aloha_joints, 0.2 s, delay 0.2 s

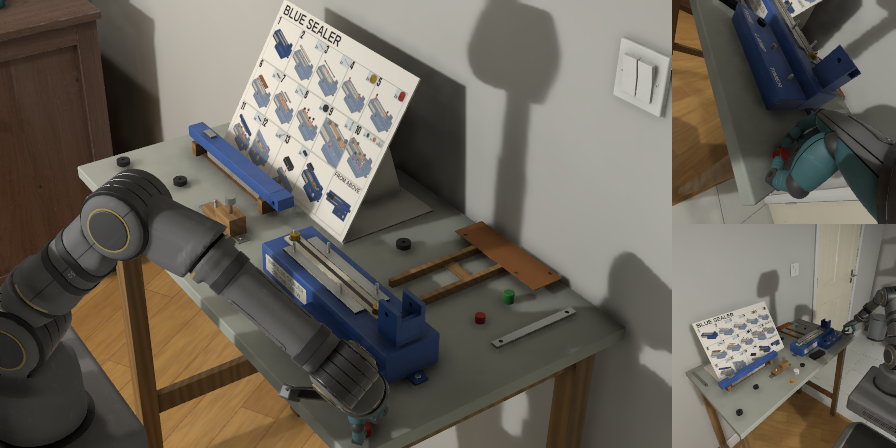R joints 46 34 -9 91 48 63 -113, 409 -290 1, 0 0 -100, 84 54 0, 4, tips 15 26 90, 16 49 92, 6 37 57. Torso joints 418. Base. Camera -208 -1176 1018, 45 71 -54, 84 -54 0
[0.811, 0.588, -0.154, 1.595, 0.845, 1.101, -1.967, 0.06, 0.015, 0.026, 0.090, 0.016, 0.049, 0.092, 0.006, 0.037, 0.057, 0.418, 0.000, 0.000, 0.000]

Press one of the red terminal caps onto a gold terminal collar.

[0.805, 0.556, -0.160, 1.587, 0.829, 1.129, -1.934, 0.00, 0.015, 0.036, 0.085, 0.017, 0.037, 0.085, 0.006, 0.038, 0.054, 0.418, 0.000, 0.000, 0.000]
